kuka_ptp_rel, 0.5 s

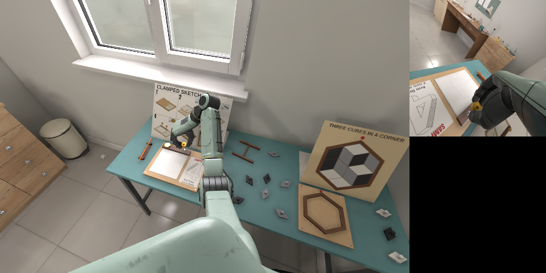R joints -71 42 73 40 -110 -74, 166 613 842, 0 0 -100, -94 33 0, 20, tips 20 36 149, 30 74 150, 8 76 150, -14 52 67. Torso joints 521. Base. Head 68 48. Camera 60 74 1500, 25 62 -74, 93 -37 0

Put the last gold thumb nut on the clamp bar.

PTP_REL {A1 0.15, A2 -0.97, A3 -1.11, A4 -0.43, A5 1.50, A6 -1.51}
GRIP(4.9)
